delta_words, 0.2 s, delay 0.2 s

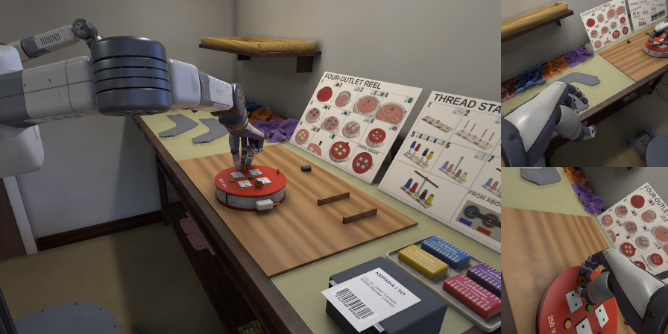R -22 351 849, 0 100 -1, 45 1 89, 25, tips 15 27 124, 24 67 125, 7 67 125, -10 40 66, -21 38 59. L -481 195 1263, 10 93 -36, -95 -2 -32, 27, tips 15 -14 124, 21 -77 125, 6 -34 76, -9 -32 67, -20 -34 61. Base. Camera 1225, 0 39 92, 100 0 0

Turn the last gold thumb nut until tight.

R right 1 down 1 near 1 ccw 36 close 1t499500500i500500500m500500500l501500499 L right 0 close 1t500500500i500500500m500500500r500500500l501500501
